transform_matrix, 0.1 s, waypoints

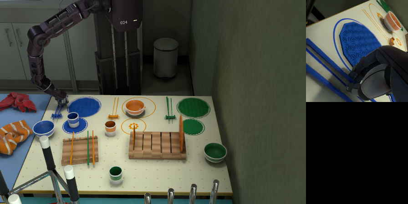R 85 -407 18, 5 -2 -100, 37 93 0, 5, tips 14 30 104, 20 49 105, 6 48 105, -9 35 51, -18 34 46. Base. Camera 1644 -558 1177, -72 33 -61, 41 91 1
matrix: -0.927 0.371 0.054 0.085 0.371 0.929 -0.016 -0.407 -0.056 0.005 -0.998 0.018; gripper: 0.005; thumb: 0.014 0.030 0.104; index: 0.020 0.049 0.105; middle: 0.006 0.048 0.105; ring: -0.009 0.035 0.051; little: -0.018 0.034 0.046
base: 0.000 0.000 0.000

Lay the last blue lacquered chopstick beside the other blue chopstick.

matrix: -0.927 0.371 0.054 0.089 0.371 0.929 -0.016 -0.409 -0.056 0.005 -0.998 0.028; gripper: 0.010; thumb: 0.013 0.028 0.104; index: 0.020 0.051 0.105; middle: 0.006 0.050 0.105
